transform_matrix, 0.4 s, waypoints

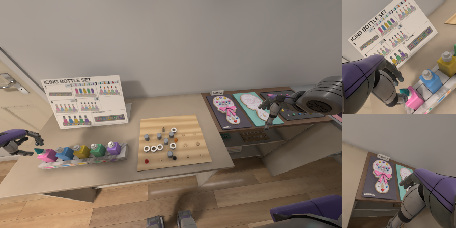R 332 -450 1062, 0 0 -100, 88 -48 0, 96, tips 15 -12 123, 21 106 124, 4 106 125, -13 107 122. L 387 532 970, 0 0 -100, -98 22 0, 28, tips 16 -24 125, 24 -68 126, 7 -67 125, -10 -42 60. Base. Camera 85 -12 1429, 65 -10 -75, -15 -99 0
right matrix: 0.481 0.876 -0.002 0.332 0.876 -0.481 0.003 -0.450 0.002 -0.003 -1.000 1.062; gripper: 0.096; thumb: 0.015 -0.012 0.123; index: 0.021 0.106 0.124; middle: 0.004 0.106 0.125; ring: -0.013 0.107 0.122
left matrix: -0.220 -0.976 -0.002 0.387 -0.976 0.220 -0.002 0.532 0.002 0.001 -1.000 0.970; gripper: 0.028; thumb: 0.016 -0.024 0.125; index: 0.024 -0.068 0.126; middle: 0.007 -0.067 0.125; ring: -0.010 -0.042 0.060
base: 0.000 0.000 0.000

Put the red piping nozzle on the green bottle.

right matrix: 0.482 0.876 -0.002 0.332 0.876 -0.482 0.003 -0.450 0.002 -0.004 -1.000 1.062
left matrix: -0.247 -0.969 0.002 0.370 -0.969 0.247 -0.006 0.437 0.005 -0.003 -1.000 0.998; gripper: 0.032; thumb: 0.015 -0.023 0.125; index: 0.024 -0.070 0.126; middle: 0.006 -0.070 0.126; ring: -0.010 -0.041 0.065
